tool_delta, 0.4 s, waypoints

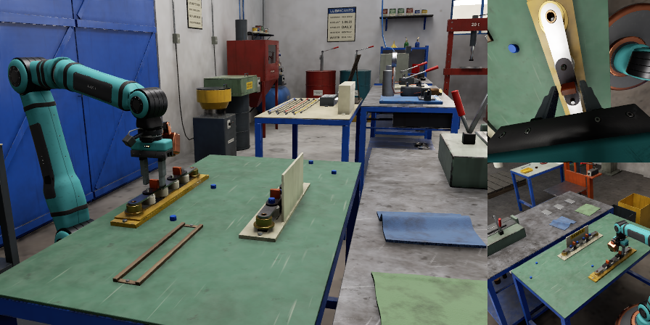R -266 353 1245, 0 100 0, -95 0 31, 42. Base. Camera 429, 0 24 97, 100 2 0

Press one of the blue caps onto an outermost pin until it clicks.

R457457447500500500496 B500500500
